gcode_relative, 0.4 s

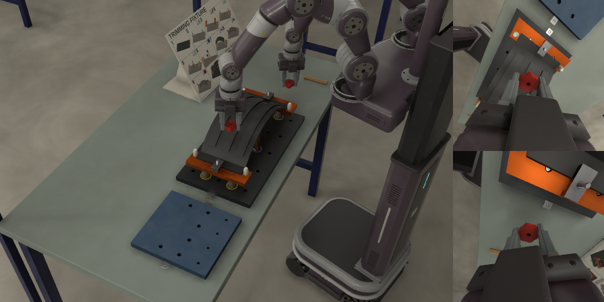R 393 44 108, 0 0 -100, 70 72 0, 37. L 300 489 231, 0 -1 -100, 77 63 -1, 39. Base. Camera -531 1424 1320, 48 -53 -69, -74 -67 0

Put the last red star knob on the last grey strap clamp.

T1 G91 G1 X6.6 Y51.2 Z25.5 A0.1 B0.1 C30.4 S26.8
T2 G91 G1 X-0.6 Y24.8 Z-26.9 A0.0 B0.1 C31.6 S26.7
